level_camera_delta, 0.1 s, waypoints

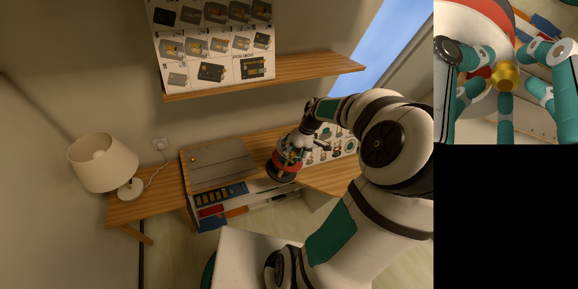R 353 579 448, 0 100 0, -99 0 11, 43, tips 0 -30 146, 29 -9 147, 17 24 146, -18 24 146, -29 -9 146. Camera 817, 0 75 66, 100 0 0

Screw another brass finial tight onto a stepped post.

R500500500500447500495t500503500i496501500m498497500r503498500l502501501
